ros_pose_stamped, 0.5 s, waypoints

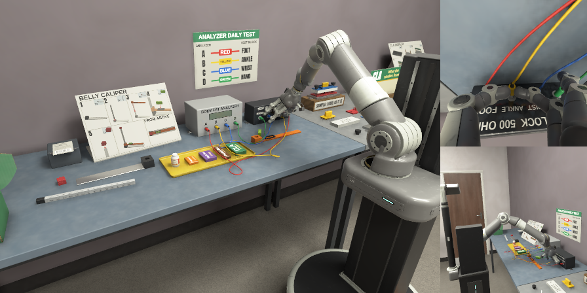R -115 -738 45, 9 -47 -88, 99 0 10, 5, tips 0 -18 159, 30 95 176, 0 11 161, -30 95 176. Base. Camera 933 467 604, -43 -79 -43, -88 48 -1
pose: {position: {x: -0.1146, y: -0.7375, z: 0.0452}, orientation: {x: 0.695, y: 0.676, z: -0.135, w: 0.205}}
gripper: {position: 0.0055}
thumb: {thumb_x: 0.0000, thumb_y: -0.0180, thumb_z: 0.1590}
index: {index_x: 0.0303, index_y: 0.0954, index_z: 0.1758}
middle: {middle_x: 0.0000, middle_y: 0.0108, middle_z: 0.1608}
ring: {ring_x: -0.0303, ring_y: 0.0949, ring_z: 0.1762}
base: {forward: 0.0000, left: 0.0000, turn_left: 0.000}

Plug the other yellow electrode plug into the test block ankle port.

pose: {position: {x: -0.1146, y: -0.7499, z: 0.0462}, orientation: {x: 0.671, y: 0.699, z: -0.131, w: 0.211}}
gripper: {position: 0.0000}
thumb: {thumb_x: 0.0000, thumb_y: -0.0020, thumb_z: 0.1486}
index: {index_x: 0.0303, index_y: 0.0951, index_z: 0.1760}
middle: {middle_x: 0.0000, middle_y: -0.0138, middle_z: 0.1438}
ring: {ring_x: -0.0303, ring_y: 0.0947, ring_z: 0.1763}
base: {forward: -0.0001, left: 0.0000, turn_left: -0.001}
